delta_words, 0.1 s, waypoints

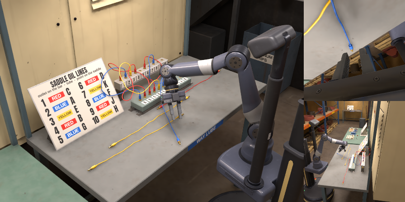R 117 991 1398, 17 82 -54, 95 0 30, 24. Base. Camera 1937, 0 54 84, 100 0 0

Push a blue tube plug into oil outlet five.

R left 6 down 37 near 27 tipnear 10 cw 6 tipright 3 B500501500
